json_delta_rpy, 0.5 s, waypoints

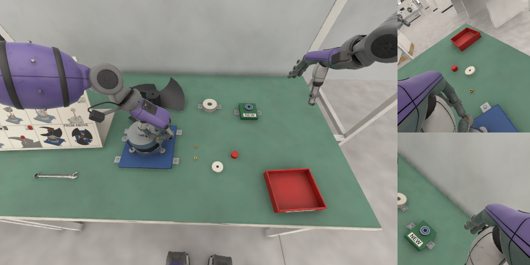R 527 -265 209, 0 0 -100, 97 23 0, 96, tips 15 -12 123, 21 106 124, 4 106 125, -13 107 122. L 391 151 92, -6 6 -100, -2 100 6, 0, tips 17 -35 106, 19 -55 108, 6 -45 63, -10 -42 56. Base. Head 4 55. Camera 114 5 537, 57 4 -82, 8 -100 0

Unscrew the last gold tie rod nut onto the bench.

{"right": {"position": {"x": 0.3, "y": 0.0, "z": 0.4}, "thumb": {"thumb_x": -0.1, "thumb_y": 0.1, "thumb_z": 0.0}, "index": {"index_x": 0.0, "index_y": -0.1, "index_z": 0.0}, "middle": {"middle_x": 0.0, "middle_y": -0.1, "middle_z": 0.0}, "ring": {"ring_x": 0.0, "ring_y": -0.2, "ring_z": 0.1}}, "left": {"position": {"x": -0.6, "y": 3.2, "z": -0.9}, "rotation": {"roll": 0.0, "pitch": -0.3, "yaw": 40.9}, "thumb": {"thumb_x": 0.1, "thumb_y": -5.6, "thumb_z": -2.7}, "index": {"index_x": 1.2, "index_y": 6.8, "index_z": -3.5}, "middle": {"middle_x": 0.0, "middle_y": 0.0, "middle_z": -0.1}, "ring": {"ring_x": 0.0, "ring_y": 0.0, "ring_z": -0.1}}}
